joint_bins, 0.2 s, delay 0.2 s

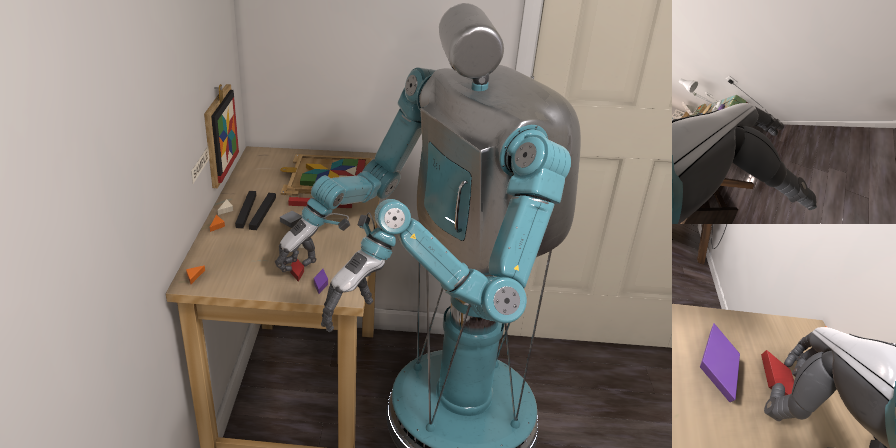R joints 22 14 -31 107 3 -80 29, 491 -125 10, 0 0 -100, 100 8 0, 18, tips 17 22 106, 17 68 107, 6 43 73. L joints 37 26 -23 119 12 -107 44, 507 242 148, 0 0 -100, -95 -31 0, 96, tips 15 12 123, 21 -106 124, 4 -106 125. Torso joints 306. Base. Camera 966 1262 1052, -33 -78 -53, -92 39 0

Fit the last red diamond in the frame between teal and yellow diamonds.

130 128 129 133 129 121 127 7 128 130 127 128 127 127 128 128 126 128 128 128 128 128 128 128 255 128 128 128 128 128 128 128 128 128 128 128 128 128
